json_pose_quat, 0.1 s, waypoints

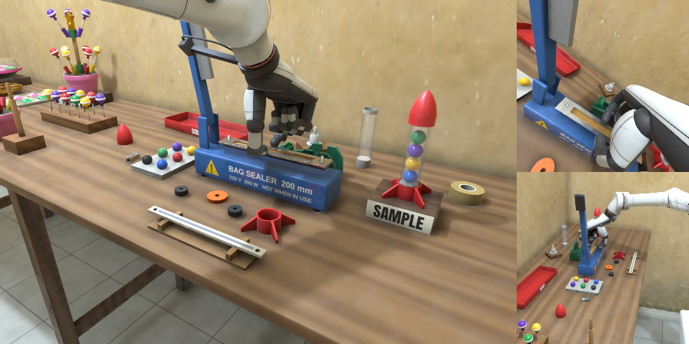R 648 -296 79, 0 0 -100, 100 -5 0, 16, tips 24 39 155, 26 89 157, 9 64 90, -14 61 81, -29 56 76. Base. Camera 59 -600 344, 79 45 -42, 49 -87 0
{"arm": {"position": [0.648, -0.296, 0.079], "rotation": [0.001, -0.725, -0.689, -0.001], "gripper": 0.016, "thumb": [0.024, 0.039, 0.155], "index": [0.026, 0.089, 0.157], "middle": [0.009, 0.064, 0.090], "ring": [-0.014, 0.061, 0.081], "little": [-0.029, 0.056, 0.076]}, "base": [0.000, 0.000, 0.000]}

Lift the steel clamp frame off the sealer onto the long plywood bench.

{"arm": {"position": [0.648, -0.295, 0.088], "rotation": [0.003, -0.723, -0.691, -0.003], "gripper": 0.001, "thumb": [0.025, 0.053, 0.150], "index": [0.027, 0.076, 0.152], "ring": [-0.014, 0.061, 0.080], "little": [-0.028, 0.056, 0.076]}}
